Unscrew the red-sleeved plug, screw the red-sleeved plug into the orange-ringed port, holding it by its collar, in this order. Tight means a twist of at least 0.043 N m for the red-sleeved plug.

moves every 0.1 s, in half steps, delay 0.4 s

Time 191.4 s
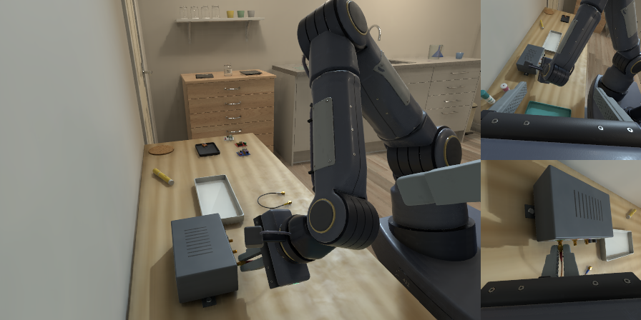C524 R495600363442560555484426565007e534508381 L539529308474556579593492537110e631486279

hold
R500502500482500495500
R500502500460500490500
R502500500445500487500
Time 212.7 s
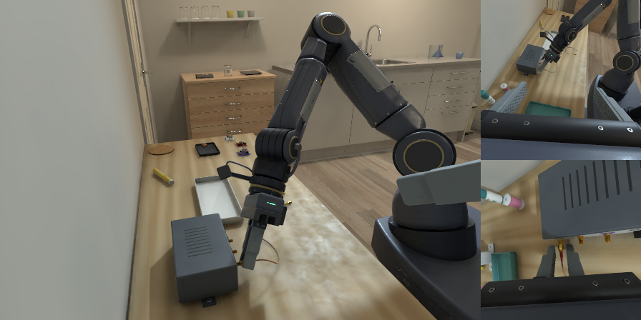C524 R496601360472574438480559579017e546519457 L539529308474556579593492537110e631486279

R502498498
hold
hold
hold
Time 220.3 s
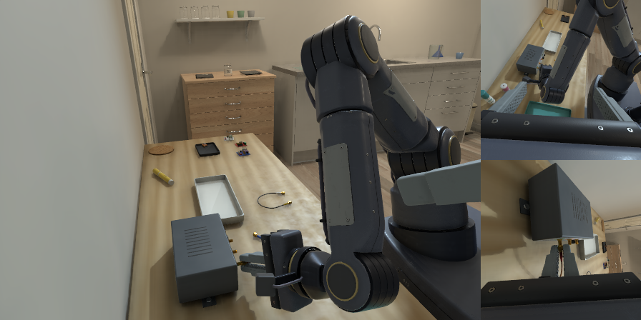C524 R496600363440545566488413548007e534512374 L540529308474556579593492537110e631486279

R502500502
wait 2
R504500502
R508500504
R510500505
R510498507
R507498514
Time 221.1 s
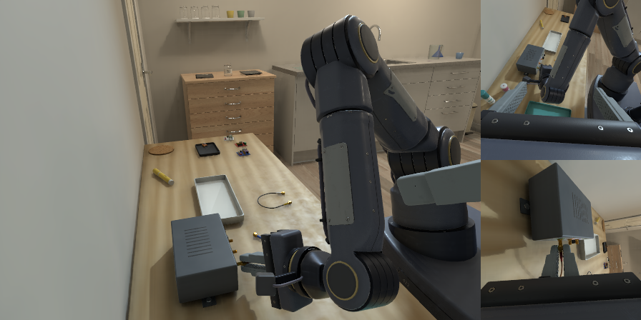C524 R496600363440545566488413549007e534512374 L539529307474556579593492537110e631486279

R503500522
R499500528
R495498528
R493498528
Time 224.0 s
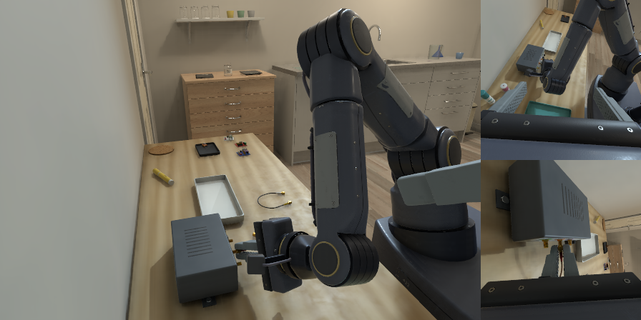C524 R493600371441552562486418555007e535507385 L539529307474556579593492537110e631486279

R500502498441500487500e537476602
R500502498439500487500
R502502498439500487500
R502502498441500485500
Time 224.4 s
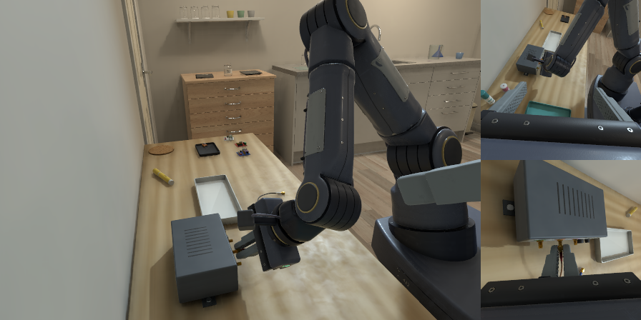C524 R494600371448577537479446582007e541499405 L540529308474556579593492537110e631486279

R502502498441502485500
R502502496443502485500
R502502496447502487500
R502502496450502489500
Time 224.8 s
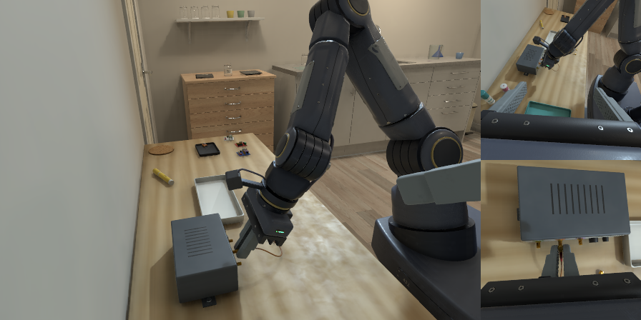C524 R494601370457590498475490596007e549496424 L539529308474556579593492537110e630486279

R502502496454500490500
R502502496453500487500
R502502496449500487500
R502500496447502485500e499668626
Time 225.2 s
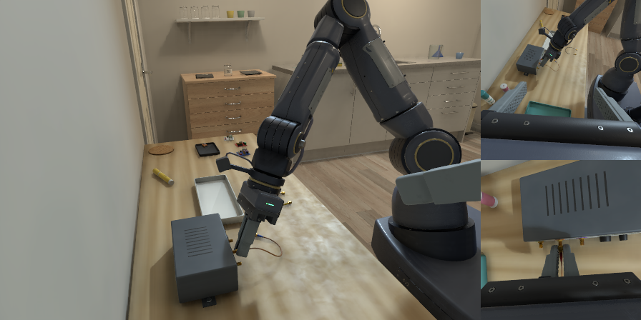C524 R494601369467586461476533592007e552502441 L539529308474556579593492537110e630486279

R500500496449502485500e510696613
R500498496452500489500e518690579
R500498498460500492500
R504500500478502495500
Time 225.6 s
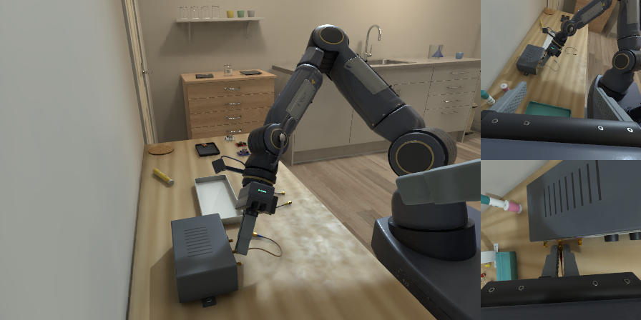C524 R494600369474568432481565573007e552528467 L539529308474556579593492537110e631486279

R506500500
hold
hold
R504500500
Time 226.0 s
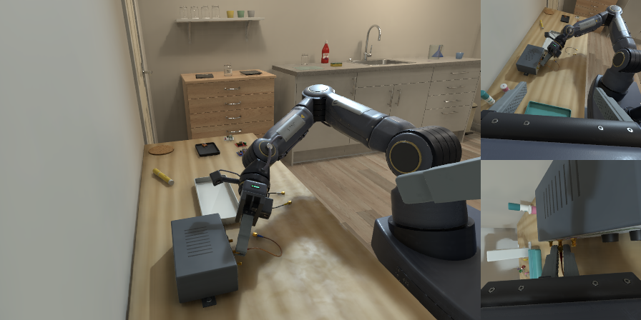C524 R494600369479546414487586549007e556559479 L539529308474556579593492537110e631486279

R502502500500498498510
hold
hold
hold
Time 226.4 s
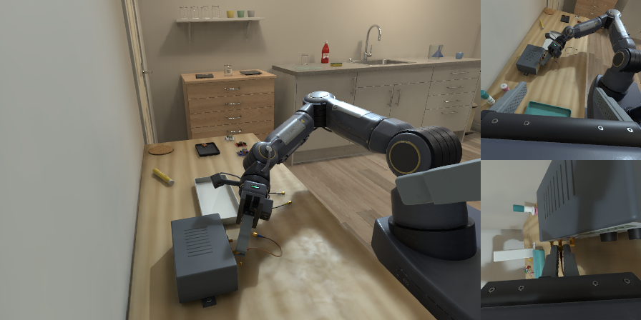C524 R494600369478545413488587548007e556558479 L539529308474556579593492537110e631486279

hold
hold
R502498500504500502500
R502500500522500505500
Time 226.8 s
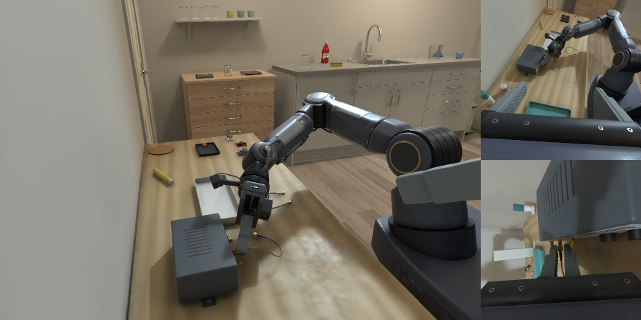C524 R494600369479545413488587548017e555559479 L539529308474556579593492537110e630486279

R502500500542500510500e476370461
R502500498557500513500
R502502500567500516500e476302387
R502500502567500516500
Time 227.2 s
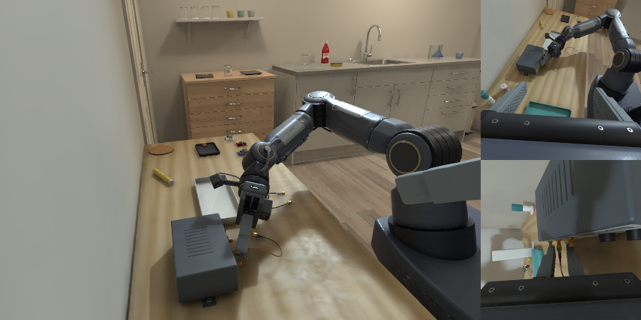C524 R494601369478550416487583553017e554553478 L539529308474556579593492537110e631486279

R502498506565500517500
R502498506563500515500
R500498506563500515500e483444397
R500498506567500516500
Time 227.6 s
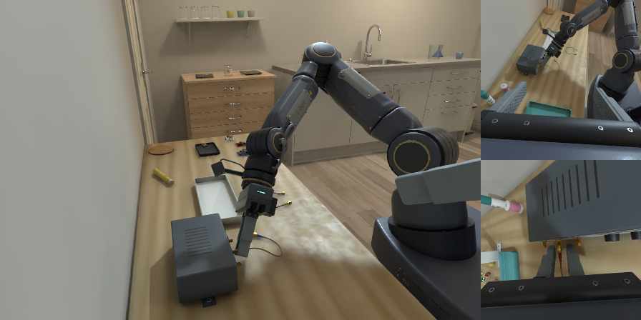C524 R494601369471579446479550584017e550516456 L539529308474556579593492537110e631486279

R500496506573500518500
R500496504577500520500
R500498502577500520500
R502498502575502518500
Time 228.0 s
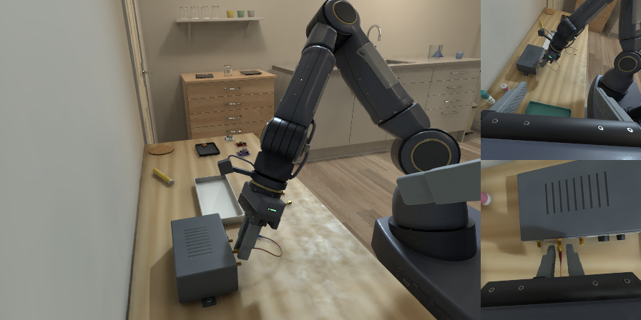C524 R494601370461591487475503597017e547501433 L539529308474556579593492537110e631486279

R502498502575502516500e439548375
R504498502571500516500
R504500502561500513500
R504498502550500511483
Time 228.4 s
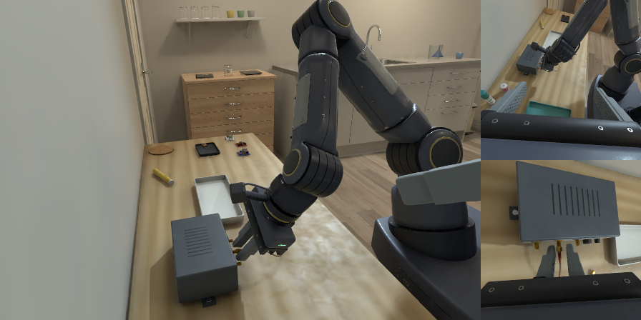C524 R493600371447577535479448583017e534505410 L539529308474556579593492537110e631486279

R504498502528500505500
hold
hold
R502500502500500500500
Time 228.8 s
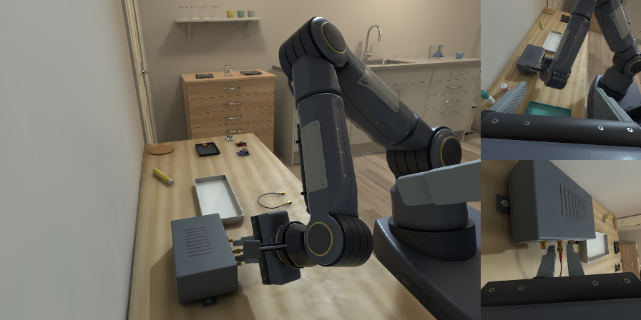C524 R493600371440548564487415552017e528514387 L539529307474556579593492537110e631486279

hold
R502500502494500500500
R502502502474500495500
R502502500454500490500
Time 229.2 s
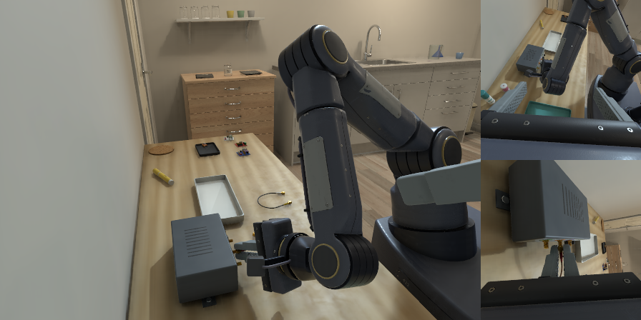C524 R493600371440545566487413548007e527515385 L539529308474556579593492537110e631486279

R502504500441500485500
R502504500431500482500e535460624
R502504500427500482500
R502504498425502482500
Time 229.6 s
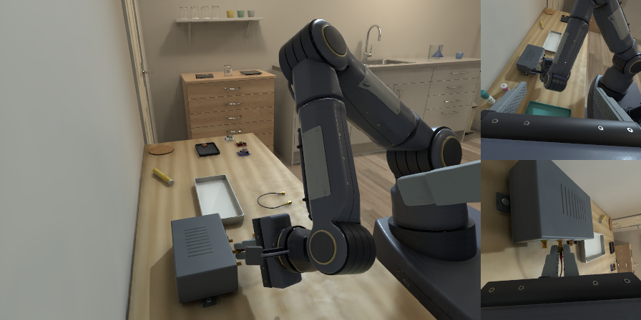C524 R493600371442558557484424562007e529511394 L539529307474556579593492537110e631486279

R504504498427502482500
R504504498425502480500
R506504498425500480500
R506502496429502482500
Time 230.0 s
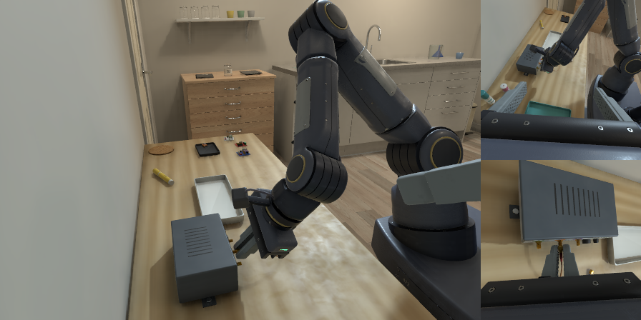C524 R493601370452586517476469592007e539503420 L540529308474556579593492537110e631486279

R504502496435502483500
R504502496441502485500
R504502496439500485500
R504502496437500483500
